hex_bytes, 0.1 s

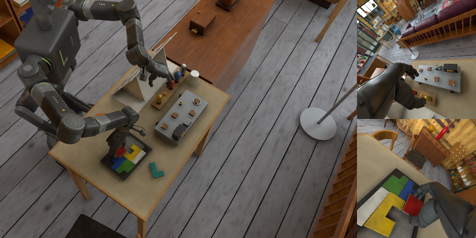R -152 1460 648, -2 100 -1, -60 -1 -80, 50, tips 15 13 124, 24 78 125, 6 78 125, -10 42 56, -22 42 51. L 35 1183 873, 0 100 0, -99 0 -14, 61, tips 15 -9 124, 24 -85 125, 6 -85 126, -10 -41 66, -21 -39 59. Base. Camera 1495, 9 86 50, 99 -10 0

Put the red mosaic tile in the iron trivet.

7F280D7FD7EC7D87FFA228008008008008008008008008008008008008008008008008008008008008005C3800800800800800800800800800800800800800800800800800800
